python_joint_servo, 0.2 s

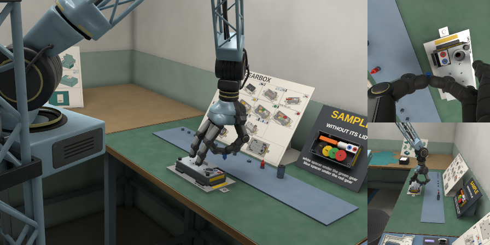R joints 47 43 34 116 -44 34 -125, 609 -200 82, 1 -1 -100, -80 60 -2, 0, tips 0 -12 157, 30 96 176, 0 10 159, -30 94 176. Torso joints 540. Camera -466 -759 579, 79 53 -32, 57 -82 5
arm.servo_j([0.826, 0.743, 0.597, 2.031, -0.775, 0.585, -2.180])
arm.gripper.move(0.000)
arm.move_thumb(0.000, -0.012, 0.157)
arm.move_index(0.030, 0.096, 0.176)
arm.move_middle(0.000, 0.010, 0.159)
arm.move_ring(-0.030, 0.094, 0.176)
torso.move(0.540)

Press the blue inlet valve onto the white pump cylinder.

arm.servo_j([0.846, 0.722, 0.586, 2.109, -0.802, 0.538, -2.191])
arm.move_thumb(0.000, -0.003, 0.152)
arm.move_middle(0.000, -0.005, 0.150)
